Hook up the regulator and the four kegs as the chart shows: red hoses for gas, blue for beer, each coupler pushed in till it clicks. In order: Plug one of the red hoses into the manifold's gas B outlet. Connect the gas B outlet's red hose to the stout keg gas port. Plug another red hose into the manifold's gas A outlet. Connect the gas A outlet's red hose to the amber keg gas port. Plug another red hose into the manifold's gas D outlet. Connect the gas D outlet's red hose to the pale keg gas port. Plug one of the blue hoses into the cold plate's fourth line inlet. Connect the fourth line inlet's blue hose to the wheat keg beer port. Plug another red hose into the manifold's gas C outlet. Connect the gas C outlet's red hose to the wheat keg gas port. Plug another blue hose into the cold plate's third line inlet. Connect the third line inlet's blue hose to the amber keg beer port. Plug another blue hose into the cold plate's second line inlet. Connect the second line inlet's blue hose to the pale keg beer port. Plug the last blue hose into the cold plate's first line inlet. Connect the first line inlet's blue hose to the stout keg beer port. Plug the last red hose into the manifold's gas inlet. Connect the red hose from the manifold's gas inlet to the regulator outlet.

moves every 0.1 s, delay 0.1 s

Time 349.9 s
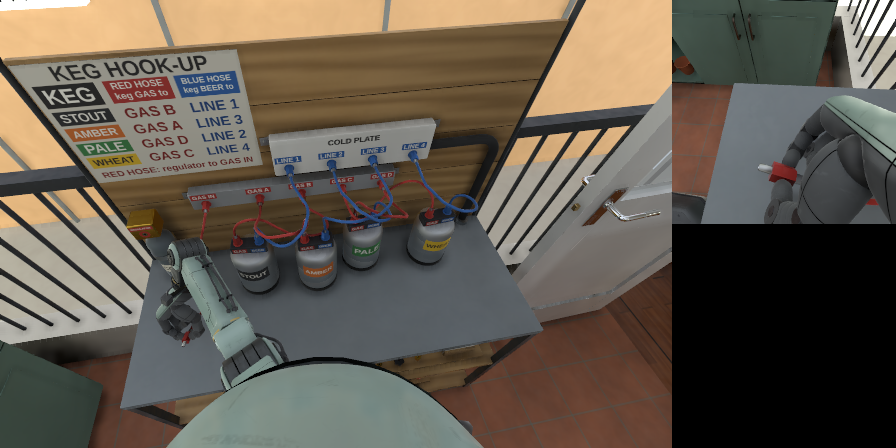C551 R402714325533580451411544511005t522538629i524571629m508554575r487552568e464650287

R495491503499516490500
R495491503499516491500
R495491502499515491500
R495490502499515491500
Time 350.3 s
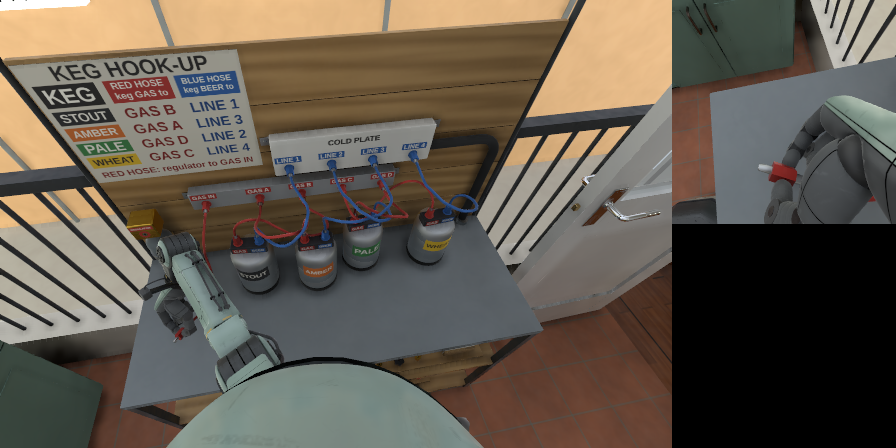C551 R399710326531574441423556530005t522538629i524571629m508554575r487552568e462649288

R496490503499516491500t502514493i501490497
R495491504499516492500
R495491504499516493500
R495490504500517494500
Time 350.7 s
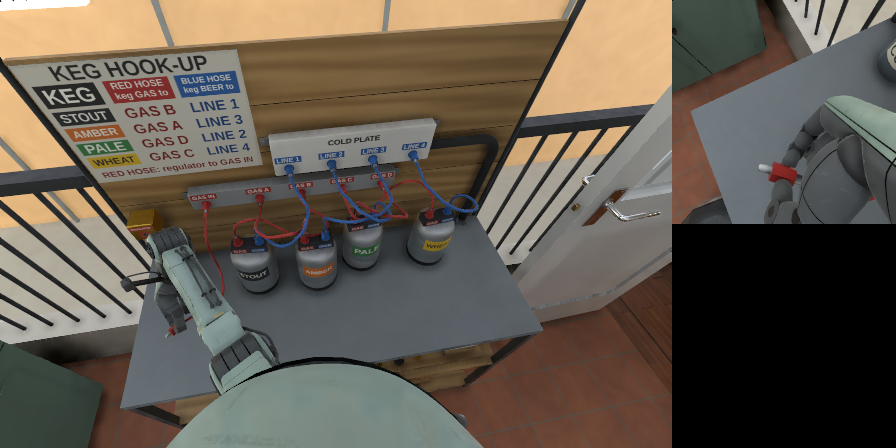C551 R397705327525570433441566546005t522538629i524571630m508554575r487552568e460648289

R495490505500517494500
R495491505500517495500
R495491506500517495500
R495492505501517496500
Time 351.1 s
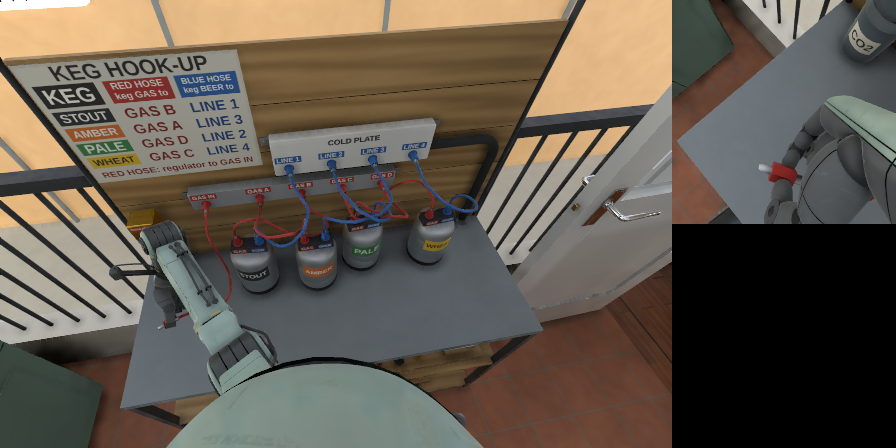C551 R394701329512568428461570560005t522538629i524571630m508554575r487552568e459647289

R494491506502518497500
R494491506502518497500
R494491507502518498500
R494491506501518498500
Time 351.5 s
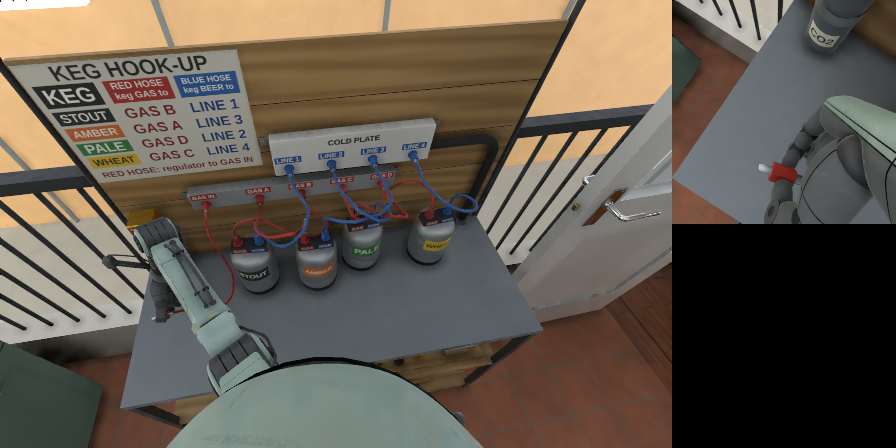C551 R391697332495570429483570570005t522538629i524571630m508554575r487552568e459648288

R494491506501517498500t503513493i502492497
R494491507502517498500i502491497
R494491506502518498500
R494491505502518498500
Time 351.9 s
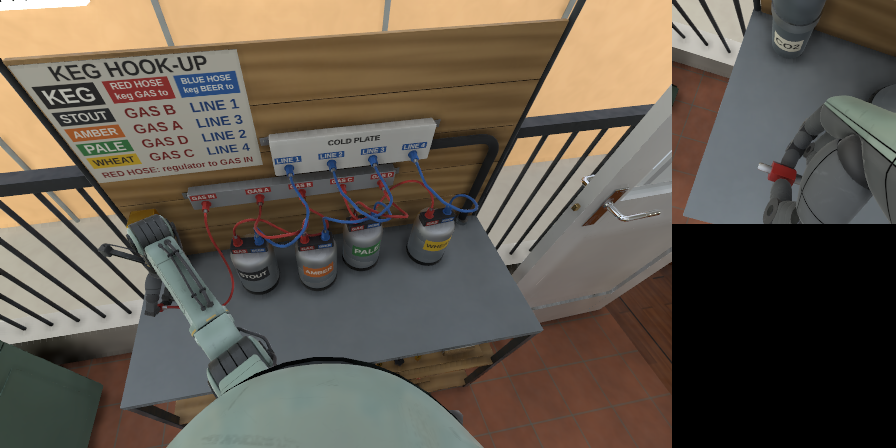C551 R387693335477572434505568573005t524538629i525571630m508554575r487552568e459648287

R494491506502518498500t501514493i501490496
R493491506502518498500
R493492505502517498500
R496495503501510498500
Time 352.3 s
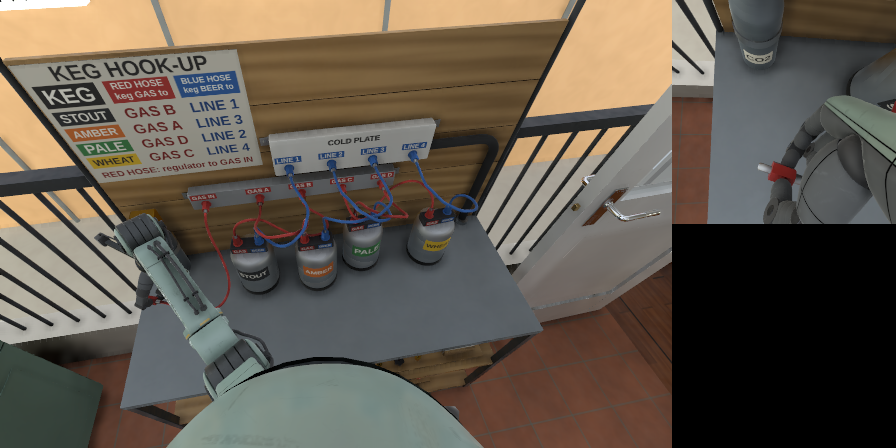C551 R383689338462575445528565570005t523538628i524571631m508554575r487552568e458648286

R499498501501503499500t502512494i501491496
Rt502508496i501495498r500500499
R500500500500500500500t501507497i500496499
hold
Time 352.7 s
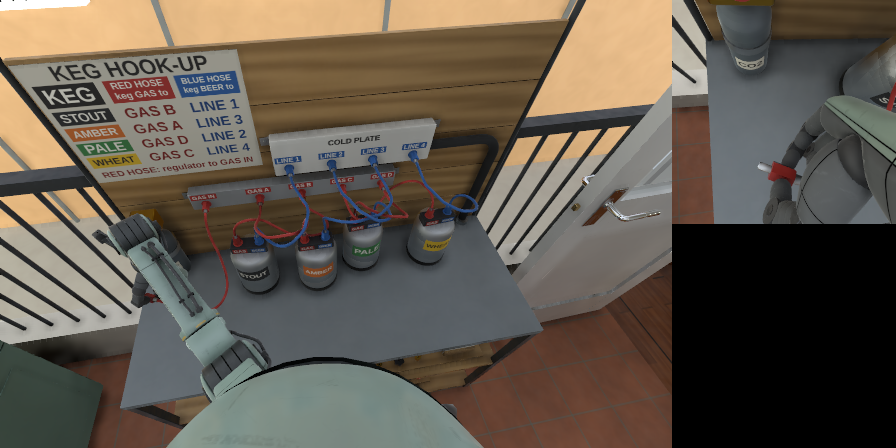C551 R383689339460576449533564569006t524538628i524572631m508554575r487552567e457648285

R500499500500501500500
R498496502501507499500i501495498
R495493504501514499500
R493491505502518498500
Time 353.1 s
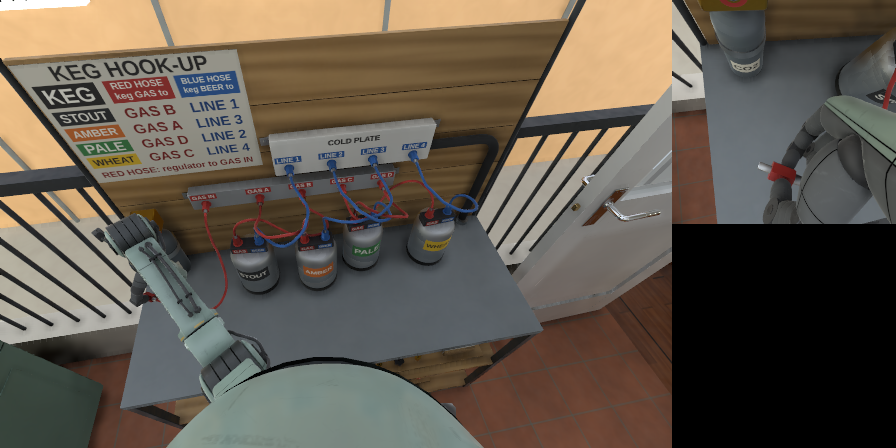C551 R382687340457577452539563567006t524538628i524572631m508554575r487552567e457648285

R492491505502518498500i501494498r500500501
R493491506502518498500t501508496i501493497
R493492506502518498500t501510495i501492496
R492492507502518498500t501511495i502490496
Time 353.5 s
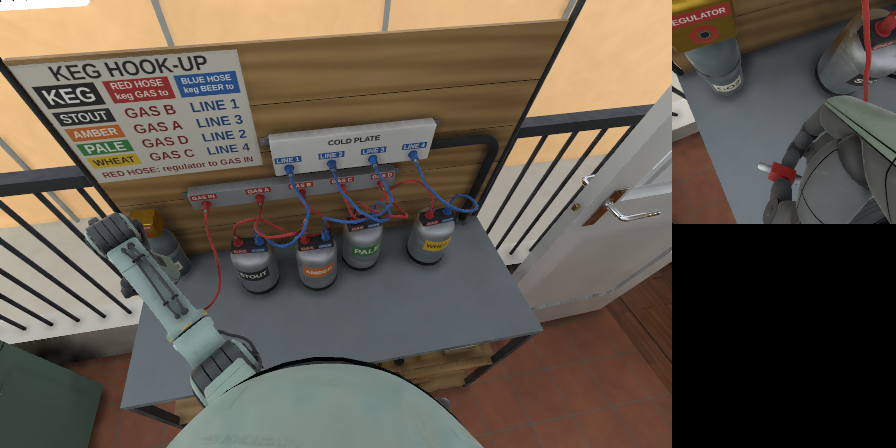C551 R378684343448579468558560555006t524538628i524572631m508554575r487552567e454647285

R493492509502518498500t501512494i502489495
R493493511502518499500t501513494
R492494513503518499500i502489495
R492494516503518499500
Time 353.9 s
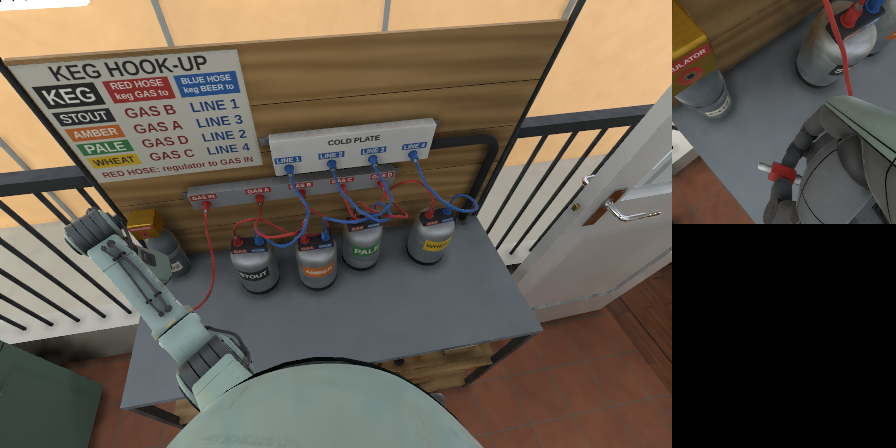C551 R375680348443581487572557538005t524539628i524572631m508554575r487552568e449644286

R493495519503518500500
R493496523503518501500
R493497525503517501500
R495499524503514501500
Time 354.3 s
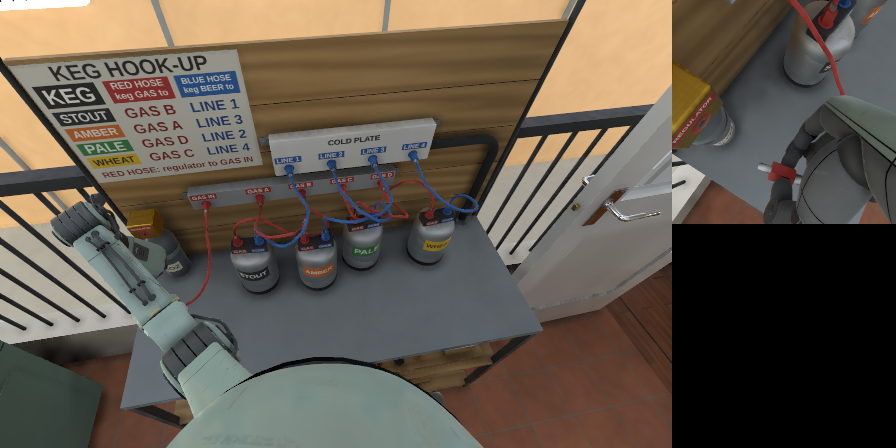C551 R371679358442581506580556519005t523539628i524572631m508554575r487552568e444638290

R496499521503511502500
R498499512502507501500
hold
Rt501511495i501490495
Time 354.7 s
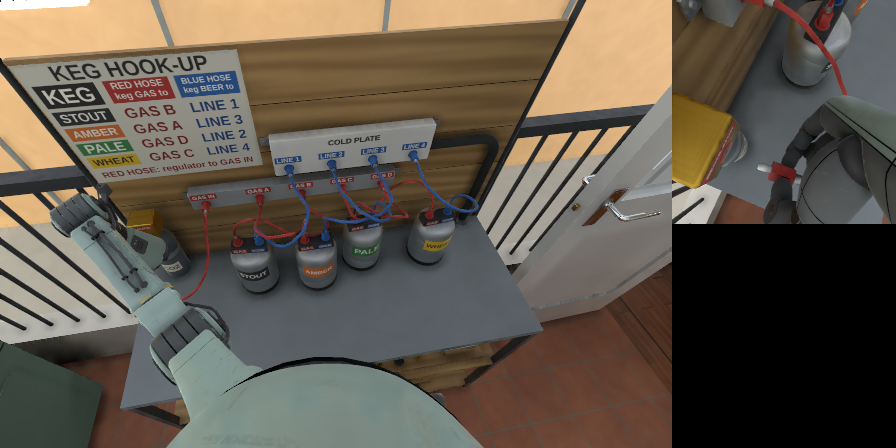C551 R369678366442580517582557509005t523539628i524572631m508554575r487552568e441633293

R500500500t501507497i501493497r500500499
Rt501505497i501495498
R500499501
R498499509499502500500t501506497
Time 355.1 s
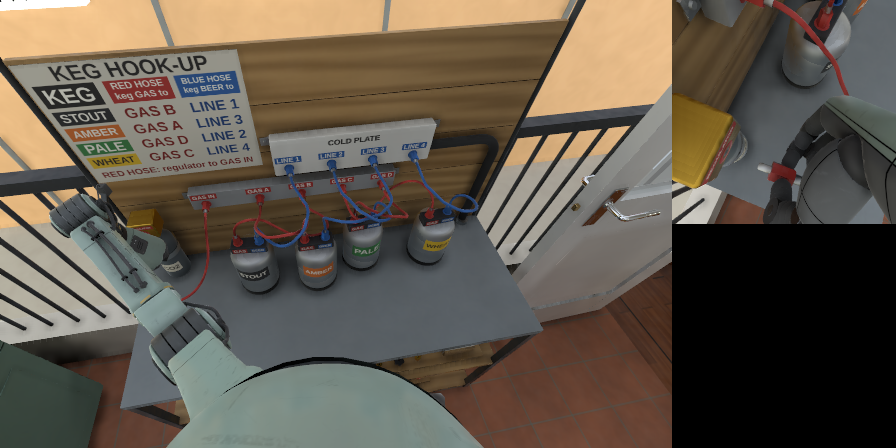C551 R369678366442580517582557510006t524538628i524572631m508554575r487552567e441633293

R496500518498505500500
R496500519498504500500t501507497r500500501
R496500516499502500500t501509496i501494497
R498499511t501510496i501492497
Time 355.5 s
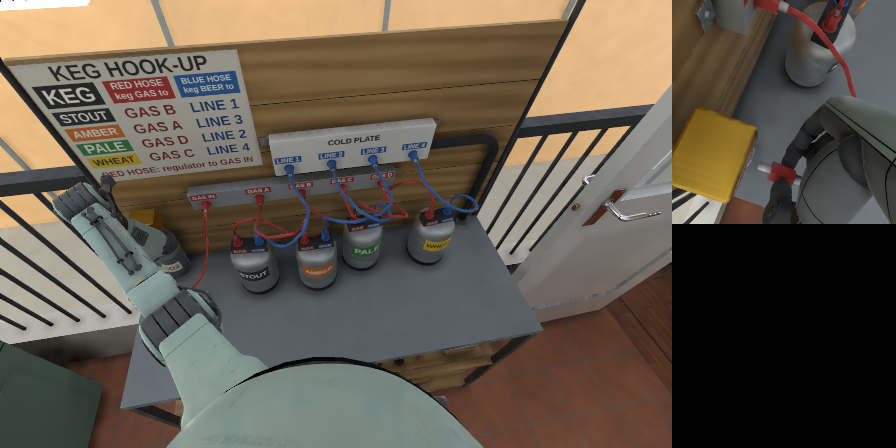C551 R368679373443580518582557504006t524538628i524572631m508554575r487552567e438626298

R499498507t501511496i502491496
R500499505t501510496
R499500505t500506498i501495498r500500499
R499500504500501500500
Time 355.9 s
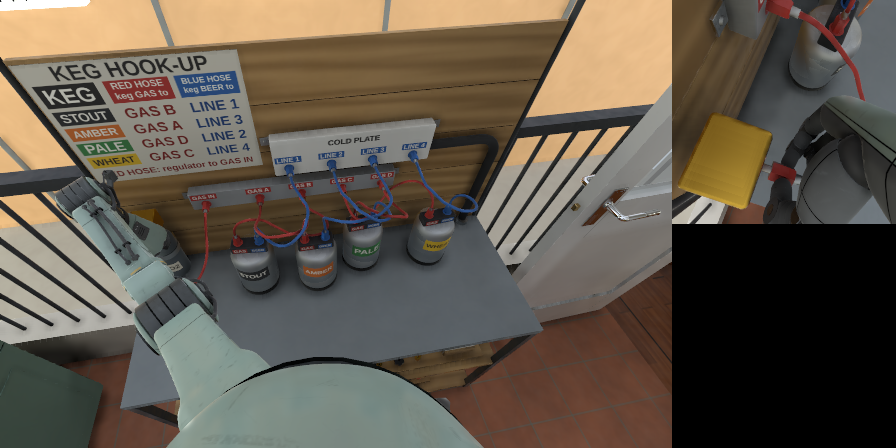C551 R367678376443580518582557504005t523539628i525572631m508554575r487552568e436622301

R500499503t501507497i500493497
Rt502509496i501491496
Rt502510496i502490496r500500501
Rt502511495i502489495
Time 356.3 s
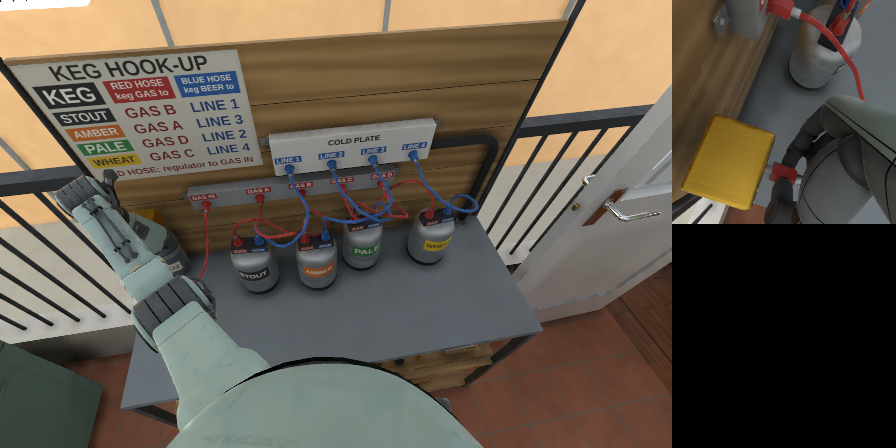C551 R367678377444580519582557503005t523539628i524572631m508554575r487552567e436621302

Rt502512494i502488494
R500500503t503516492i503485492m500500501
R499500505501501500500t504520490i504482490
R498499507t504520490
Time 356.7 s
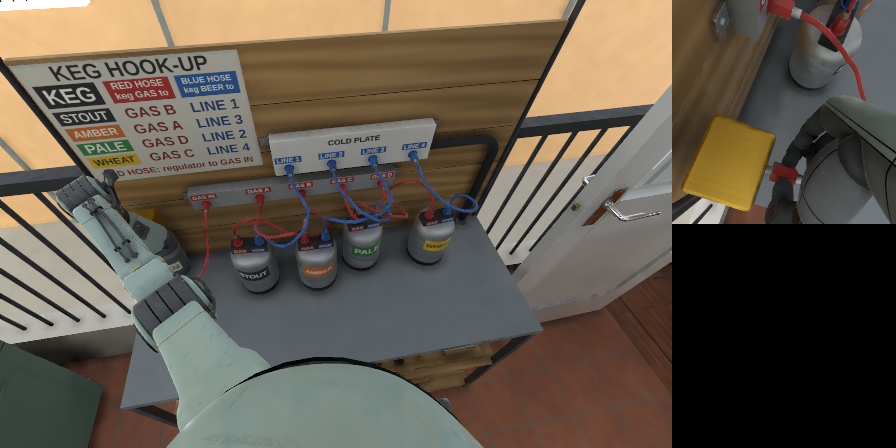C551 R367679377444580519582557503004t522539628i524571630m508554576r487552568e436621302

R498499507499502500500t504521489i504481490
R498498508499503500500m500500499
R498498510499502500500t504520490
R497498511499502500500
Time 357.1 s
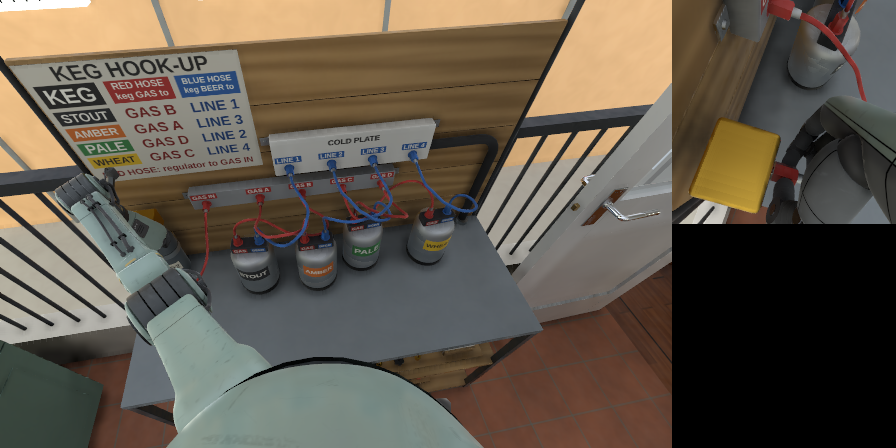C551 R366679379445581520582557500003t522540627i524571630m508554576r487552568e435618304

R497498509
hold
R499499503501499501500t504519491i504480489
R500499501501498501500
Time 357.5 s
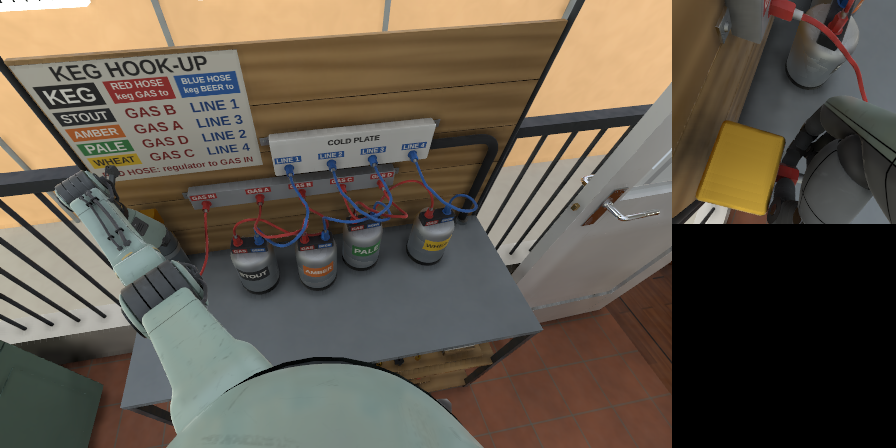C551 R366678380445581521582557498003t521541627i524571630m508554575r487552568e433614306

R500499499501498500500
R501500497501498500500
hold
R500499498
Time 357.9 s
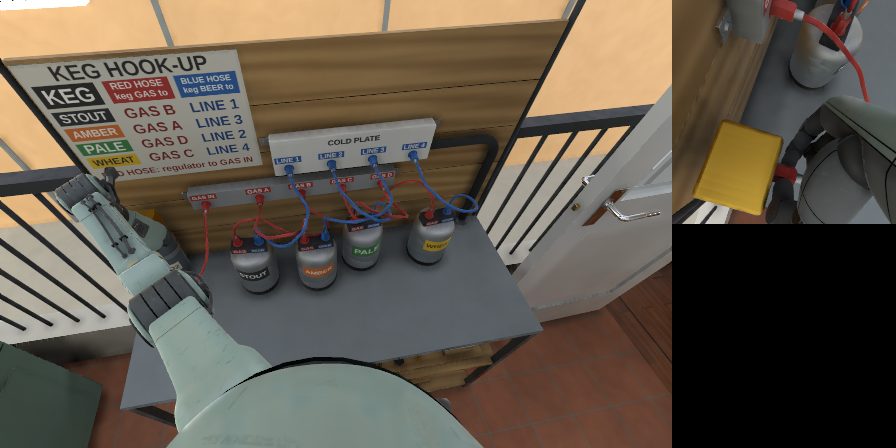C551 R367678378444580521582557501003t522540628i525571630m508554575r487552568e435619303

hold
hold
R500500499t501514493i502487493
R500500501t500503499i500496499
Rt500499500i500500501
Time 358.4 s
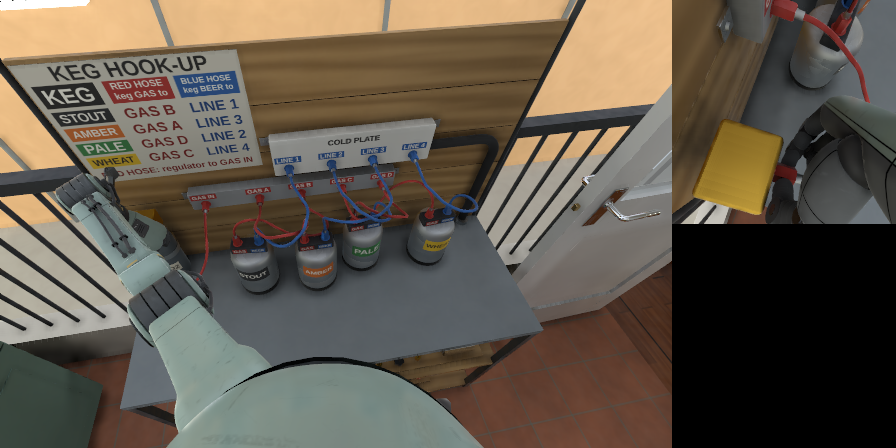C551 R367678379444580520582557501004t522540628i525571630m508554575r487552568e435619303

R500500499500499500500i500501500
R500500495502496500500t500500499
R501501490505494500500t500500499i500500499
R502501487505493501500t500496500i500503499
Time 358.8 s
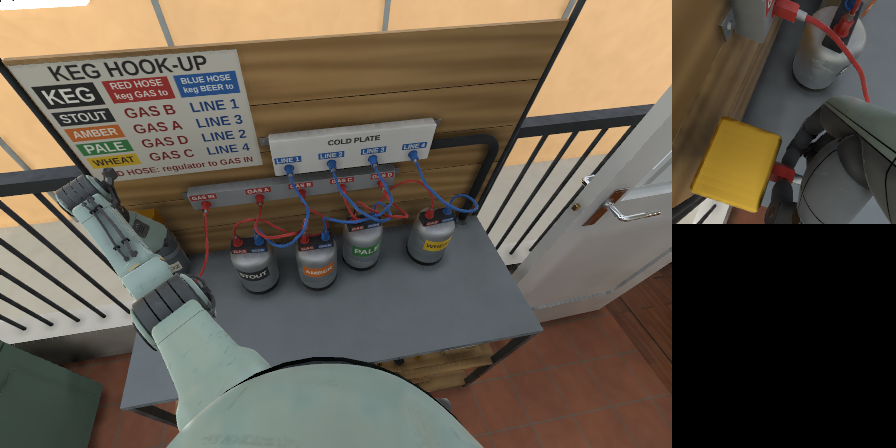C551 R367678377443580520582557505007t522538628i524573631m508554575r487552568e436620302

R502500488504494501500t500494501i499506499m500499505r500498504
R502500494503496501500t500496501m500498509r500499506
R501501499501499500500t500499500i499503500m500499510r500499506
Rt501501500m500499508r500499506
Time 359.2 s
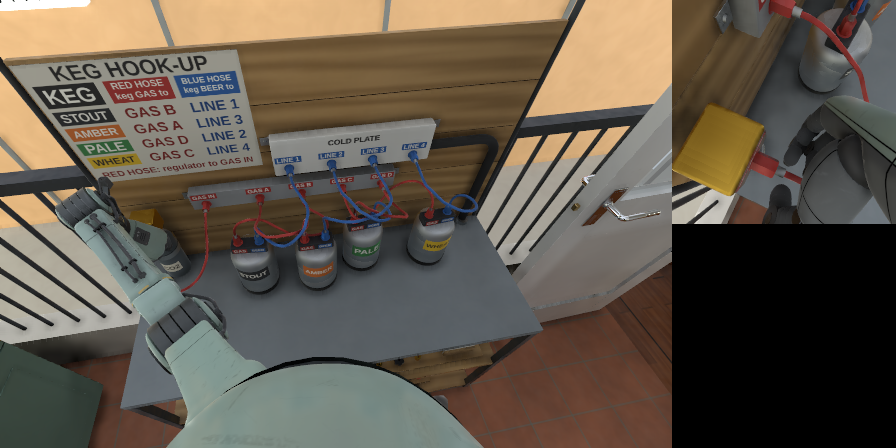C551 R367678374440578520580558515013t522533629i523579630m508553582r487551572e440629297

Rt500501500m500500505r500498505
Rt500501500i500499500m500500503r500498505
Rm500500502
hold
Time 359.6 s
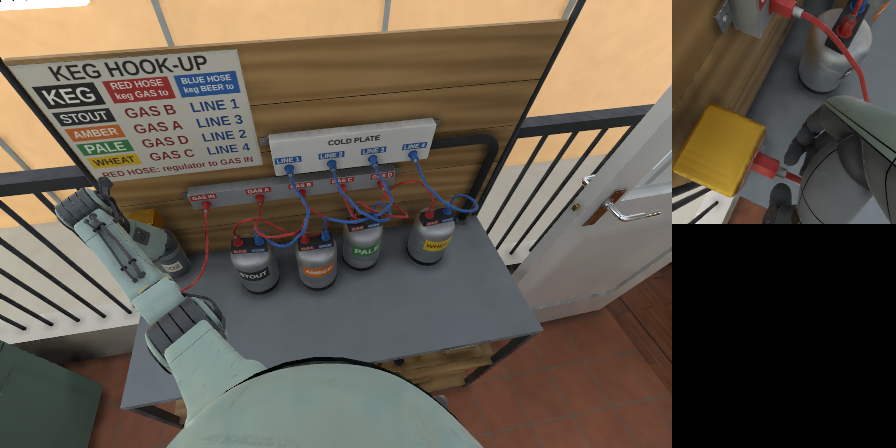C551 R367678374441578520581557514012t522534629i523578630m508552588r487548579e440629297

R500500500
R499500499
hold
hold
hold
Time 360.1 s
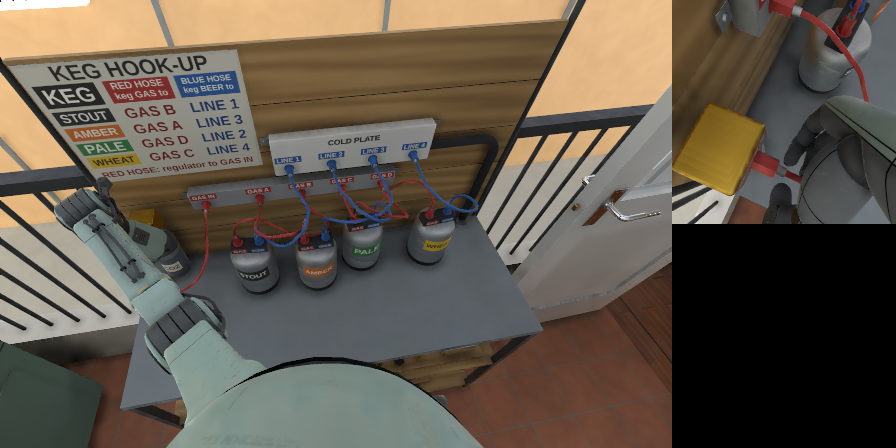C551 R367678373441578520581557514012t522534629i523578630m508552589r487548579e439629297

Rt500503500i500497501
Rt500504500i500496501
Rt500504500i501495500
Rt500503500i501494500
Ri501494500
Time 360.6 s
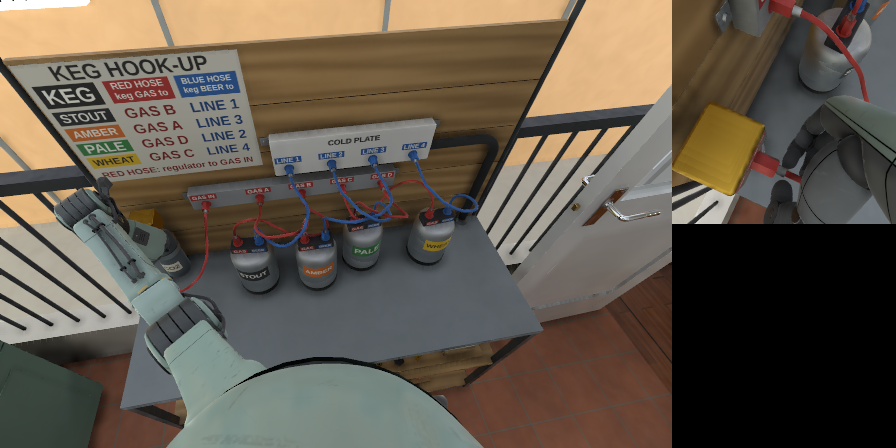C551 R367678373441578520581557514006t522538629i524574631m508552589r487548579e439629296

Rt500502500i500495500
Rt500502500i501494500
Rt500503500i500499500
Rt500504499i500500499
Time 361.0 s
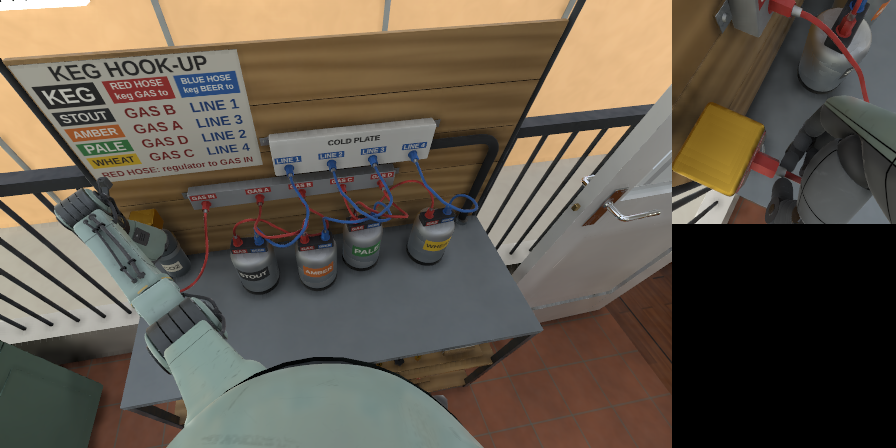C551 R367679373441578520581557514000t522540629i525568632m508552589r487548579e439629296

Rt500505500
Rt500501500
Rt501506497i502492497m500500498r500500499
Rt502512493i503485493m500500496r500500496
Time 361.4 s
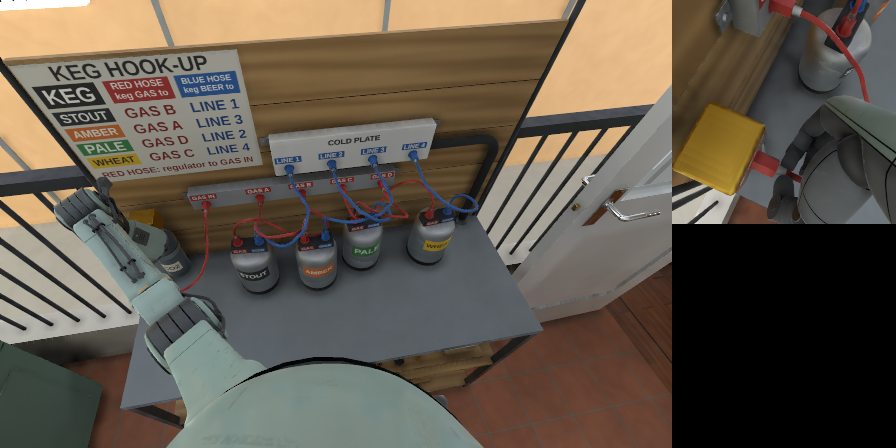C551 R367678373441578520581557514000t522544629i524569631m508552589r487548579e439629297

Rt503517490i504481489
Rt502518490i503482489m500500496r500500496
Rt502518490i503482489m500500496r500500497
Rm500500496r500500497
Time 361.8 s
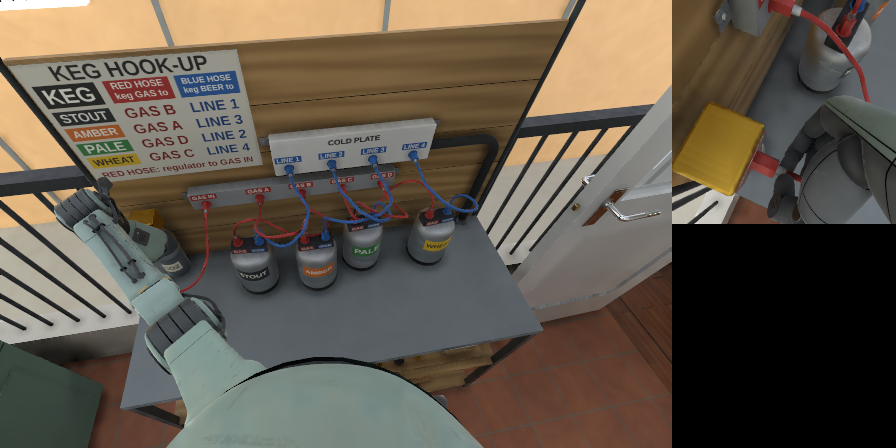C551 R367679373441578520581557514000t522545628i525567630m508552584r487548575e439629296

Rt503519490i504481489m500500496r500501497
Rt503519489i504481488m500500496r500501497
Rm500500496r500501497
R500499501i504480488r500501497
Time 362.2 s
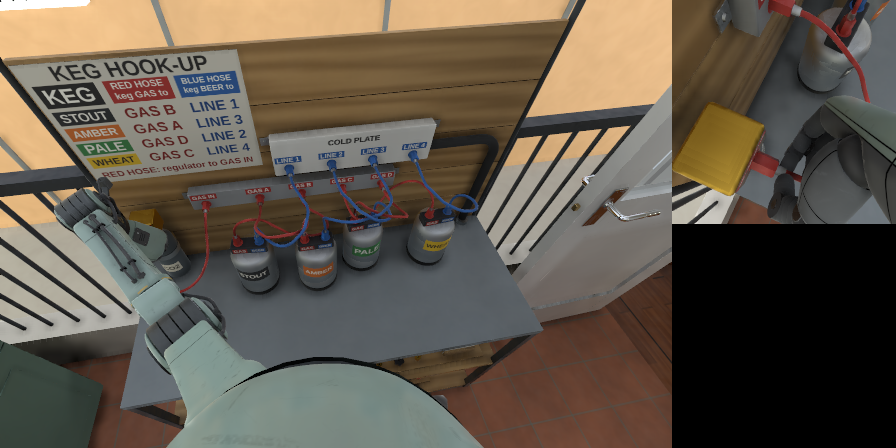C551 R367679373441578520581557514000t522545628i525567630m508552579r487549571e439629296

R500500503m500501498
R500501505m500501498r500501498
R499500507
R499500509m500501499r500502499
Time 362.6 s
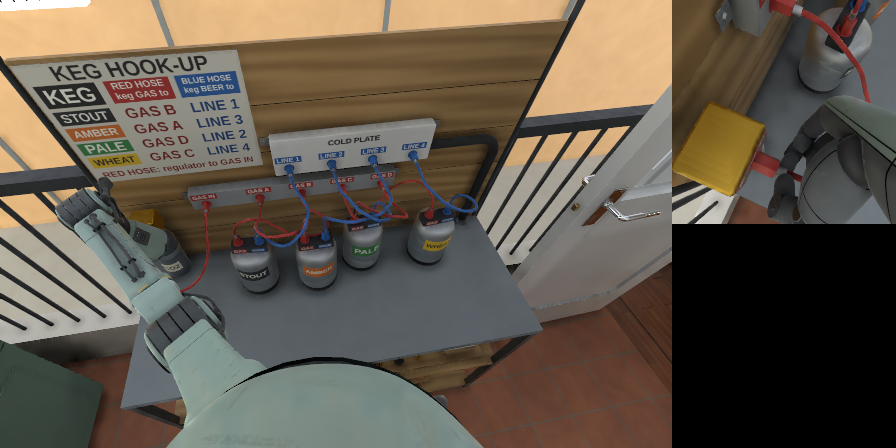C551 R367679374441578520581557514000t522545628i525566630m508553576r487550568e439629297

R499500511
R499499511
hold
R500499509
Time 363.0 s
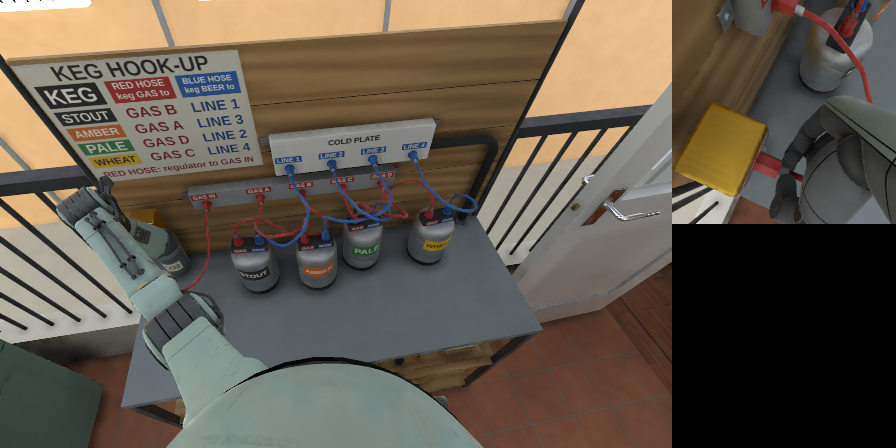C551 R367679375441578520581557514000t521545627i525567630m508554576r487552567e439628299

R500499506
R501499503
R501499501
R501500500
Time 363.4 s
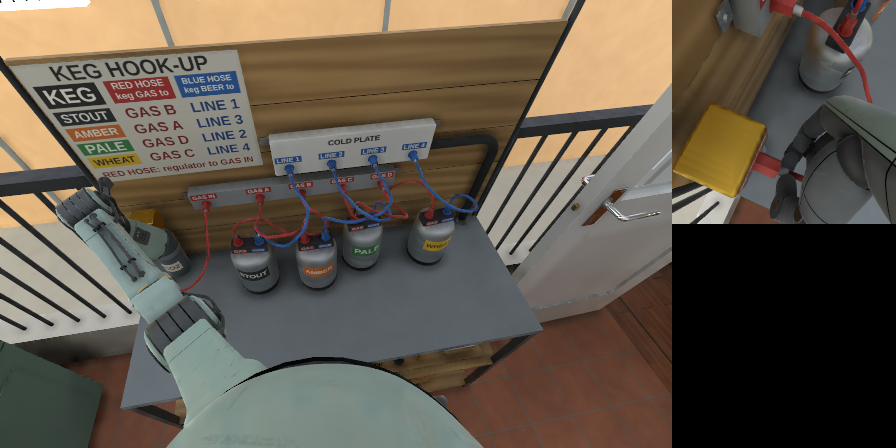C551 R367679374441578520581557514000t521545627i525567631m508554576r487552567e439629297

hold
R501499501500499500500
hold
R500500501
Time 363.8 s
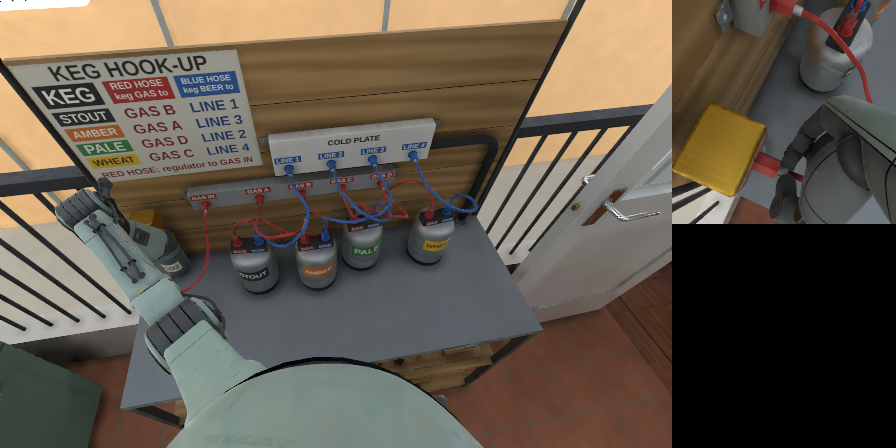C551 R367679374441578520581558515000t521545627i525566631m508554576r487552567e439629297

Rt504516491i503483489m500500501r500499501
Rt503505497i501494495m500499506r500498505
Rt502493501i499508499m500501509r500499506
Rt502488503i498513500m500499511r500497509
R501500500t501487503i498513500m500499508r500498508
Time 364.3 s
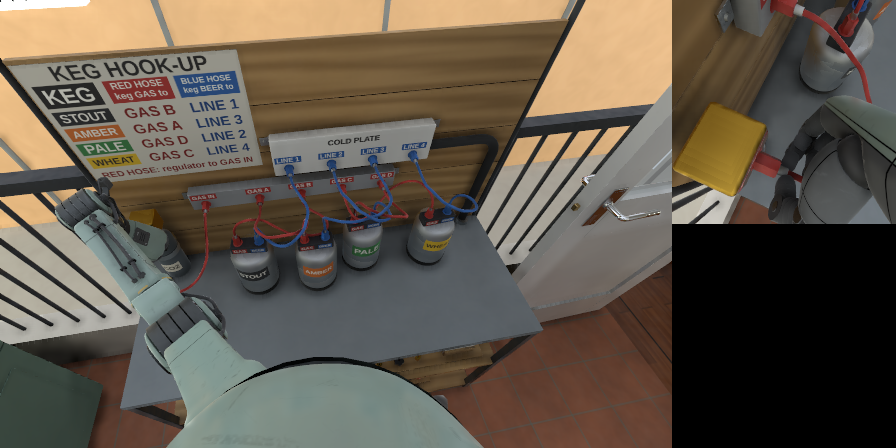C551 R367679374441578520580558515001t522542627i525570630m508554583r487550573e439629297

Rt500492501
Rt500498499i500502500m500500502
Rm500500501
Ri500499500
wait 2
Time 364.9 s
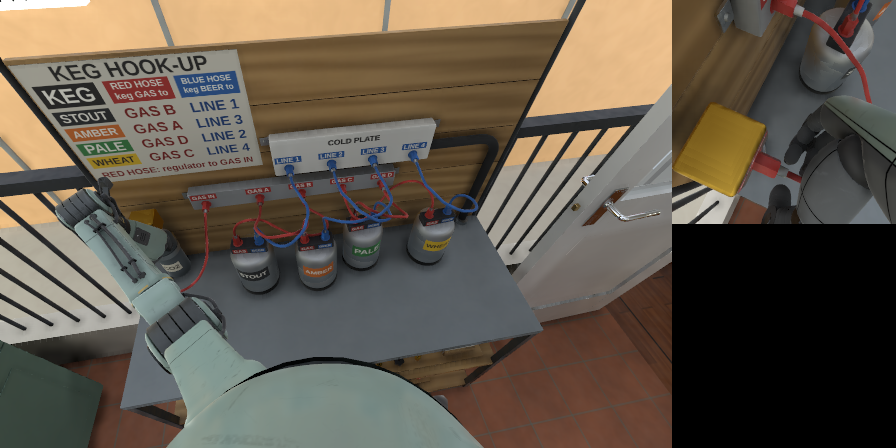C551 R367679374441578520580557515014t522533629i523580630m508552589r487548580e440629297

hold
R504495499
R510487497
R514481494502500500500
R517479489506500501500
